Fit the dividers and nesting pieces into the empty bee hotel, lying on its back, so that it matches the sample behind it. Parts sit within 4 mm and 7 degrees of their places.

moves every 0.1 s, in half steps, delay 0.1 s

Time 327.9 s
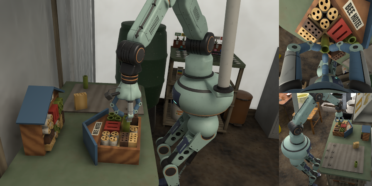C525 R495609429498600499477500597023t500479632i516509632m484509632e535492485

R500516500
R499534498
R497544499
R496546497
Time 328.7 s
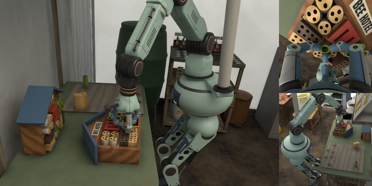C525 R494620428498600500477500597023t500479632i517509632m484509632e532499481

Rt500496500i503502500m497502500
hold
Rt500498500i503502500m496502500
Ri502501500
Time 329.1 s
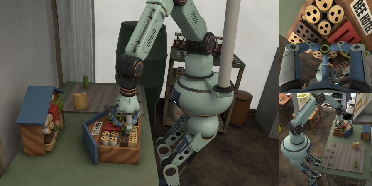C525 R494621428498600499477500597029t500475633i519511633m481511632e532499481

Rt500501500
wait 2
R497478508t500498500i502501500m498501500
R490458521
R474456549
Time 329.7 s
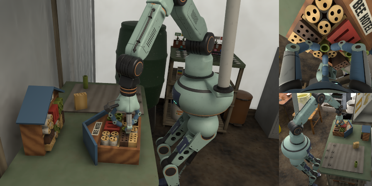C525 R494619429498600499477500597032t500476632i521512633m479512632e532498482

R460470579
R450484595
R448494601
R448498601
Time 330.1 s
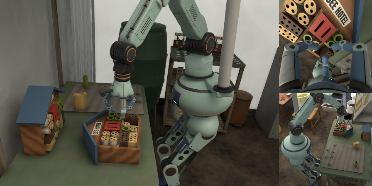C525 R486612444498600499477501597035t500474632i522513633m478513632e531491492

R448500601502498499500
R448500601
R446500602
R448500601
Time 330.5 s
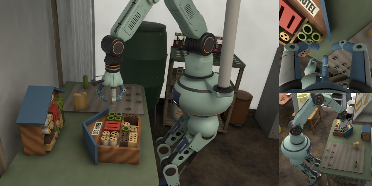C525 R475612466499600499476500597035t500474632i522513633m477513632e526489503

R450500600
R448500601
R446500602500498500500
R448500601
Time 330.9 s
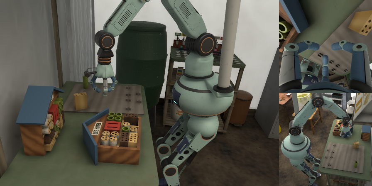C525 R464612488499600499477500597035t500474632i522513633m477513632e521488513

R450500600
R450500600
R447500599
R447500599
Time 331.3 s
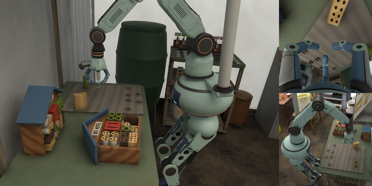C525 R453612510499600499476501597035t500474632i522513633m477513632e516491524

R447500599
R448500601503498501500
R448500601
R447502599
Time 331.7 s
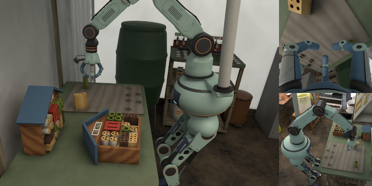C525 R441612532499600500475500597035t500474632i522513633m477513632e511496533

R449504598
R453510589
R461516574
R474524549
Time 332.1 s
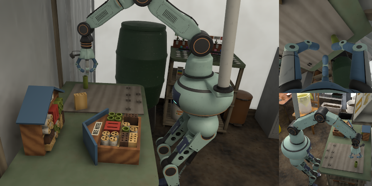C525 R430613553499600500475500597035t500474632i522513633m477513632e505505543

R488528524
R496520509
hold
hold
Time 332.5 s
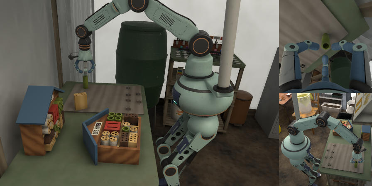C525 R427617560499600500475500597035t500474632i522513633m477513632e501511547

hold
R500516500
R500530500t500506500i496498500m504498500
R500524500
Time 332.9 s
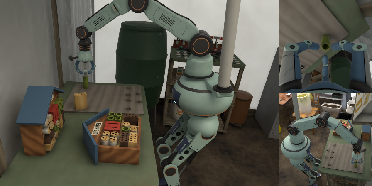C525 R427620560499600500475499597035t500474632i522513633m478513632e501512547

R500508500i496497500m504498500
Rt500503500i496497500m504498500
R500500500t500503500i496497500m504498500
Rt500498500i499500500m504498500
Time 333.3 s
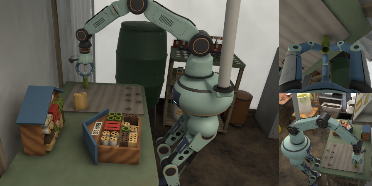C525 R427622560499600500475499597024t500480633i518510633m482510633e500514547

Rt500499500m501500500
Rt500501498i496498497m503499498
R500498500t500504498i494497497m504498497
R500480500
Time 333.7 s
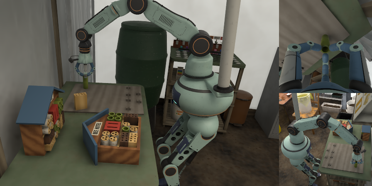C525 R427622560499600500475499597023t500480632i517510632m484509632e500514547

R500456500i494497497m504497497
R500428500
R501410497499498498500m505497497
R507408487t500504498
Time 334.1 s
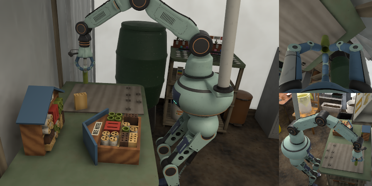C525 R427610560499600500475499597022t500480632i517509633m484509632e503509547

R517424471500496500500i493497496
R534446444500490500500i493496496
R549466421499484498500t500505497m506496496
R557484410501482497500i492496495
